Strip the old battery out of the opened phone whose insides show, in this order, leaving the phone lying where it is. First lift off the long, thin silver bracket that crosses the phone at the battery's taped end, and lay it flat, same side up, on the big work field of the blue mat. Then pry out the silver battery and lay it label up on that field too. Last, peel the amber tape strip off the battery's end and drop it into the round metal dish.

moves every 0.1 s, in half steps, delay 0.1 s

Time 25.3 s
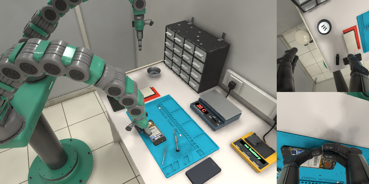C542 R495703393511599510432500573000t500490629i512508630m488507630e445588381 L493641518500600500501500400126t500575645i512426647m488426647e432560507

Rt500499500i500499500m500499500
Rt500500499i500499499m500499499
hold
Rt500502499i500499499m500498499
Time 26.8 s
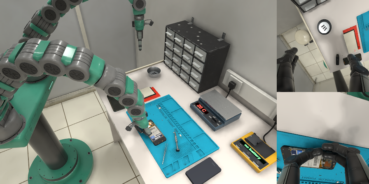C542 R495703393511599510432500573000t500492629i512506630m488505630e445588381 L493641518500600500501500400126t500575645i512426647m488426647e432560507

R500490500
R500488500
R500486500
R500484500
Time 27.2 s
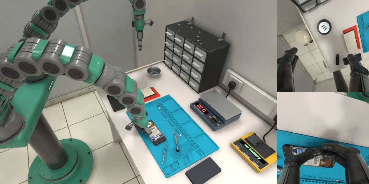C542 R495701393511599510432500573000t500492629i512506630m488505630e444586381 L493641518500600500501500400126t500575645i512426647m488426647e432560507

R500482500
R500482500
R500486500
hold
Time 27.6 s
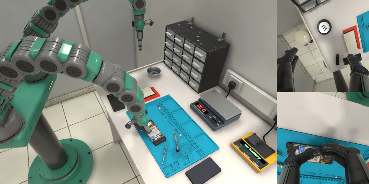C542 R495697393511599510432500573000t500492629i512506630m488505630e443584381 L493641518500600500501500400126t500575645i512426647m488426647e432560507

hold
hold
R495500515500506500500
R489500532500512500500
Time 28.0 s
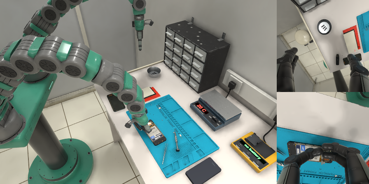C542 R495697393511599510432500573000t500492629i512506630m488505630e443583381 L493641518500600500501500400126t500575645i512426647m488426647e432560507

R481500549500518500500
R475500556500522500500
R474502562500524500500
R477506558500522500500
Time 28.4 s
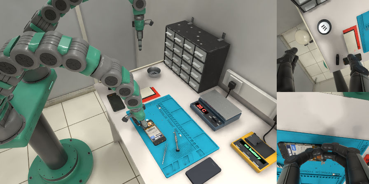C542 R492697402512599508441500580000t500492629i512506630m488505630e441582389 L493641518500600500501500400126t500575645i512426647m488426647e432560507

R484520542500514500500
R491532523502506500500
R494532509502502500500
R497524503
